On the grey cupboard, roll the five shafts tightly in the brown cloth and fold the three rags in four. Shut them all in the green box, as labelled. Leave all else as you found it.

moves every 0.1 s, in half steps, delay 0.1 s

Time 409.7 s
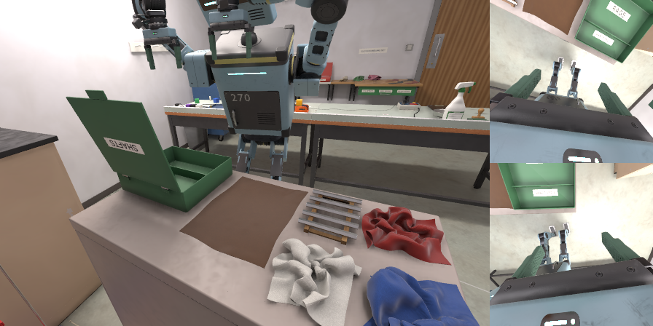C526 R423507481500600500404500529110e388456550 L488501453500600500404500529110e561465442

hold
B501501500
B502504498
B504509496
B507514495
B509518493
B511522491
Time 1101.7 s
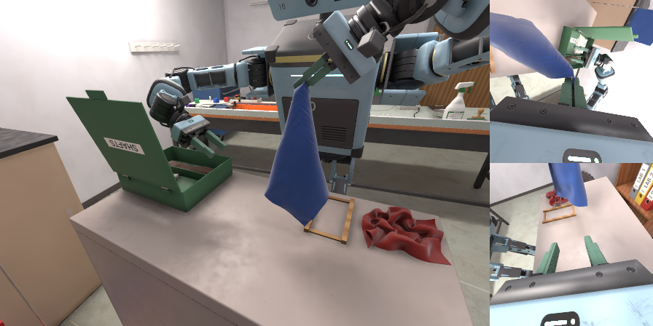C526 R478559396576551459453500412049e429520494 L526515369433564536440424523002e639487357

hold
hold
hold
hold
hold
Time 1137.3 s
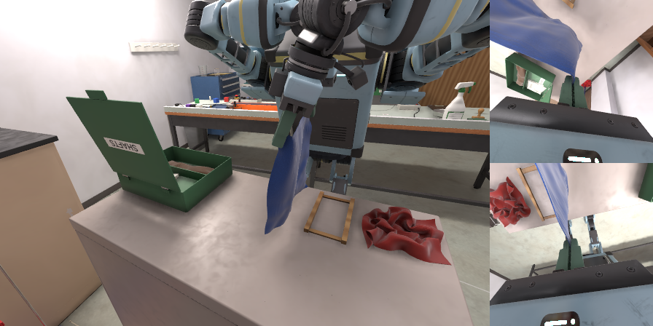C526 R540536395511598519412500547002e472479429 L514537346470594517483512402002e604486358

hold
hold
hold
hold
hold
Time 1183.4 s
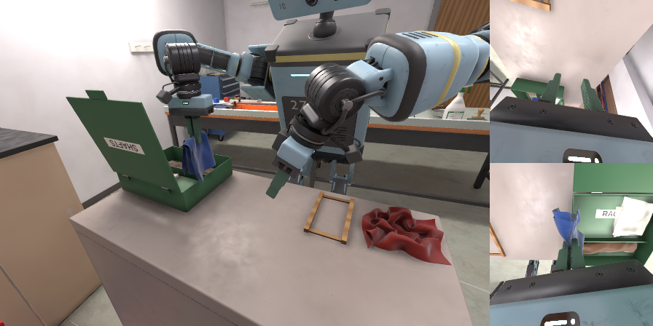C526 R461553401500600501404500528004e436490471 L513563348463591520452499412040e608502353

R445504531500516500500e487508546
R445506531500516500500
R446506530500518500500
R446506530500518500500
R449506529500516500500
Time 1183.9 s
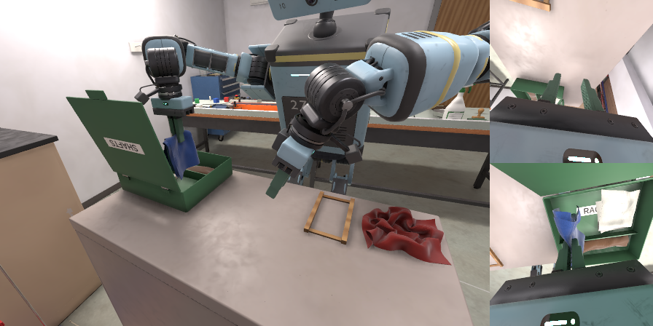C526 R444555410501600500410500544004e432494485 L513563348463591520452499412040e608501353

R455512526
R460520522501502503500
R463524521e497510519
R464524520e498508518
R464520520
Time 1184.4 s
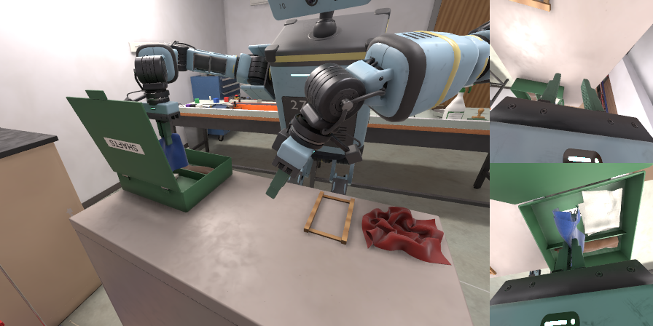C526 R434560416500600500412500548004e431497491 L513563348463591520452499412040e608502353

R465522518
R475524513
R485528509
R489528507
R492526505
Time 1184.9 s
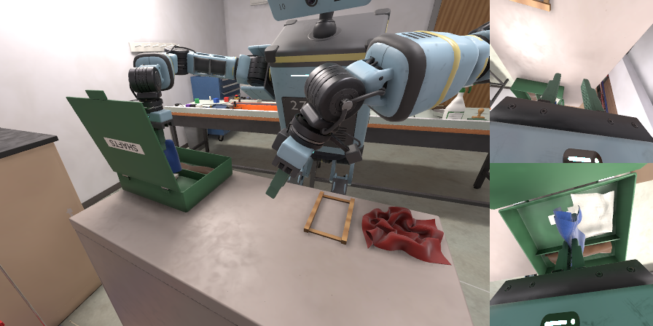C526 R427566419500600500412500548004e430501495 L513563348463591520452499412040e608502353

R496516502
hold
hold
hold
hold
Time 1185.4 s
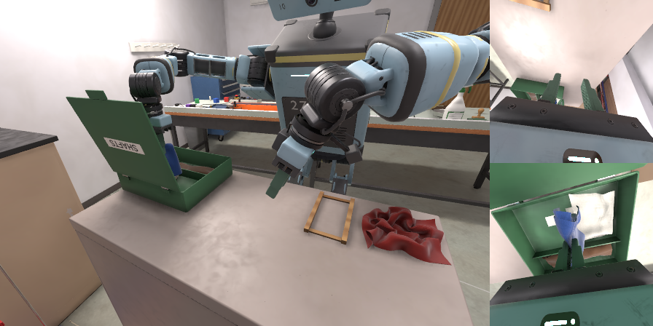C526 R426569420500600500412500548004e430502496 L513563348463591520452499412040e608502353

hold
hold
hold
hold
hold
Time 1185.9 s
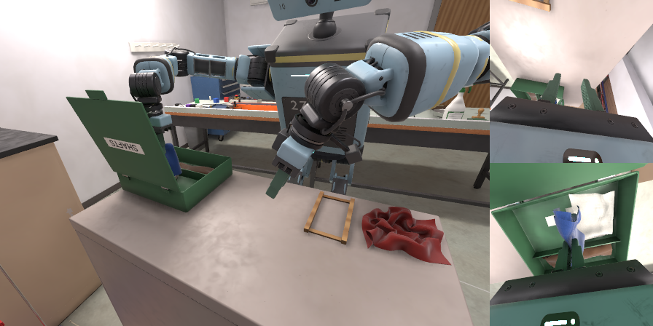C526 R426569420500600500412500548004e430502496 L513563348463591520452499412040e608502353

hold
hold
R483502508
R466504516
R461506520
